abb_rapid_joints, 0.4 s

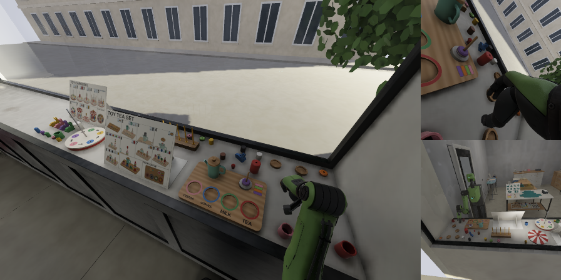R joints 17 0 127 -104 -29, 501 -171 83, 13 -29 -95, 92 39 0, 45, tips 15 17 124, 24 77 125, 6 77 125, -10 40 66. Torso joints 749. Base. Camera 130 29 599, 73 26 -63, 34 -94 0
MoveAbsJ [17.0,-0.4,127.4,-103.6,-29.4], vmax, fine, tool0;
g_MoveTo 45.5;
Set_thumb [14.7,16.7,124.2];
Set_index [24.1,77.4,125.2];
Set_middle [6.1,77.1,125.1];
Set_ring [-10.0,40.5,65.8];
Set_torso [749.0];
Set_base [0.0,0.0,0.0];

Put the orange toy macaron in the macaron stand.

MoveAbsJ [23.9,2.8,114.3,-101.1,-25.0], vmax, fine, tool0;
g_MoveTo 45.8;
Set_thumb [14.8,17.3,124.3];
Set_index [24.1,78.1,125.1];
Set_ring [-10.0,40.4,65.9];
